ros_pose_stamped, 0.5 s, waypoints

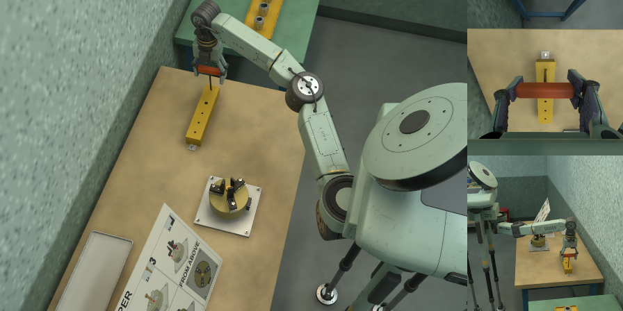R 726 -424 116, -3 1 -100, -100 -3 3, 78. Base. Camera 349 616 1351, 14 -52 -84, -96 -29 1
pose: {position: {x: 0.7261, y: -0.4239, z: 0.1164}, orientation: {x: 0.717, y: -0.696, z: -0.013, w: 0.005}}
gripper: {position: 0.0781}
base: {forward: 0.0000, left: 0.0000, turn_left: 0.000}

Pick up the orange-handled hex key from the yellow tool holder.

pose: {position: {x: 0.7261, y: -0.4239, z: 0.1204}, orientation: {x: 0.722, y: -0.692, z: -0.016, w: 0.003}}
gripper: {position: 0.0682}
base: {forward: -0.0001, left: -0.0001, turn_left: 0.000}
